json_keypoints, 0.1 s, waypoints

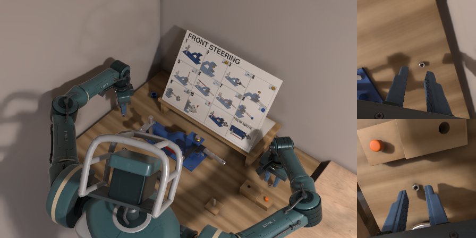R 563 -251 35, 0 1 -100, 21 98 1, 26. L 587 395 63, -1 0 -100, 72 69 0, 26. Base. Camera -497 -378 1533, 59 28 -76, 46 -89 2
{"right": {"points": [562.8, -251.9, 155.5, 558.1, -273.6, 35.3, 567.7, -228.5, 35.6]}, "left": {"points": [588.4, 395.0, 182.8, 603.9, 411.1, 62.7, 570.7, 379.6, 62.9]}, "base": [0.0, 0.0, 0.000]}

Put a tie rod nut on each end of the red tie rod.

{"right": {"points": [562.6, -251.8, 155.5, 557.9, -273.5, 35.4, 567.7, -228.5, 35.7]}, "left": {"points": [590.9, 403.5, 152.8, 605.2, 420.5, 32.7, 574.6, 386.4, 33.0]}, "base": [-0.1, -0.1, 0.000]}
